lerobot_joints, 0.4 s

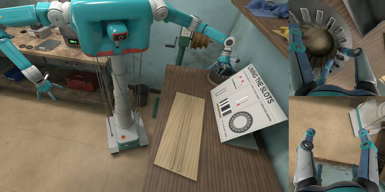R joints -11 91 -48 120 65 -51 8, 102 -484 918, -25 2 -97, 87 45 -21, 126, tips 0 -73 123, 72 0 123, 0 72 123, -72 0 123. L joints -21 68 18 68 -94 72 -55, 238 736 998, 23 -10 -97, 92 -28 25, 33, tips 0 23 123, 96 0 108, 0 -23 124, -96 0 108. Torso joints 652. Base. Camera 933 -71 1605, -67 21 -71, 26 96 3
{"right_j1.pos": -11.4, "right_j2.pos": 91.3, "right_j3.pos": -48.3, "right_j4.pos": 120.5, "right_j5.pos": 65.0, "right_j6.pos": -51.5, "right_j7.pos": 8.4, "right_grip.pos": 100, "right_thumb_x.pos": 0.0, "right_thumb_y.pos": -72.6, "right_thumb_z.pos": 123.2, "right_index_x.pos": 72.4, "right_index_y.pos": 0.0, "right_index_z.pos": 123.3, "right_middle_x.pos": 0.0, "right_middle_y.pos": 72.4, "right_middle_z.pos": 123.3, "right_ring_x.pos": -72.4, "right_ring_y.pos": 0.0, "right_ring_z.pos": 123.3, "left_j1.pos": -21.0, "left_j2.pos": 67.9, "left_j3.pos": 18.0, "left_j4.pos": 67.5, "left_j5.pos": -94.2, "left_j6.pos": 71.8, "left_j7.pos": -54.8, "left_grip.pos": 26, "left_thumb_x.pos": 0.0, "left_thumb_y.pos": 23.1, "left_thumb_z.pos": 123.4, "left_index_x.pos": 96.4, "left_index_y.pos": 0.0, "left_index_z.pos": 108.0, "left_middle_x.pos": 0.0, "left_middle_y.pos": -23.2, "left_middle_z.pos": 123.6, "left_ring_x.pos": -96.4, "left_ring_y.pos": 0.0, "left_ring_z.pos": 108.4, "t1.pos": 651.8, "forward.pos": 0.0, "left.pos": 0.0, "turn_left.pos": 0.0}

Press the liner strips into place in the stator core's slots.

{"right_j1.pos": -11.4, "right_j2.pos": 91.4, "right_j3.pos": -48.4, "right_j4.pos": 120.2, "right_j5.pos": 65.1, "right_j6.pos": -51.2, "right_j7.pos": 8.1, "right_grip.pos": 100, "right_thumb_x.pos": 0.0, "right_thumb_y.pos": -72.5, "right_thumb_z.pos": 123.2, "right_index_x.pos": 72.3, "right_index_y.pos": 0.0, "right_index_z.pos": 123.3, "right_middle_x.pos": 0.0, "right_middle_y.pos": 72.3, "right_middle_z.pos": 123.3, "right_ring_x.pos": -72.3, "right_ring_y.pos": 0.0, "right_ring_z.pos": 123.3, "left_j1.pos": -22.7, "left_j2.pos": 67.8, "left_j3.pos": 18.6, "left_j4.pos": 70.0, "left_j5.pos": -94.2, "left_j6.pos": 71.6, "left_j7.pos": -53.2, "left_grip.pos": 27, "left_thumb_x.pos": 0.0, "left_thumb_y.pos": 23.2, "left_thumb_z.pos": 123.4, "left_index_x.pos": 96.4, "left_index_y.pos": 0.0, "left_index_z.pos": 108.1, "left_middle_x.pos": 0.0, "left_middle_y.pos": -23.2, "left_middle_z.pos": 123.5, "left_ring_x.pos": -95.6, "left_ring_y.pos": 0.0, "left_ring_z.pos": 108.6, "t1.pos": 651.8, "forward.pos": 0.0, "left.pos": 0.0, "turn_left.pos": 0.0}
